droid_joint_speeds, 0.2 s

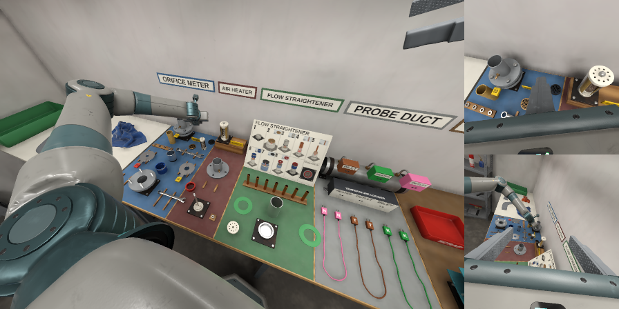R joints 99 41 -58 96 -53 62 -34, 595 -42 738, 11 92 -37, 97 -2 23, 128. L joints 94 67 -120 89 39 -48 -93, 718 647 222, 59 40 -70, 56 -83 -1, 0. Torso joints 891. Base. Camera 125 44 768, 59 37 -72, 53 -85 0

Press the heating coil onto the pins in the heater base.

[0.00, 0.00, 0.00, 0.00, 0.00, 0.00, 0.00, 0.00, 0.00, 0.00, 0.00, 0.00, 0.00, 0.00, 0.00, 1.00, 0.000, 0.000, 0.000, 0.00]
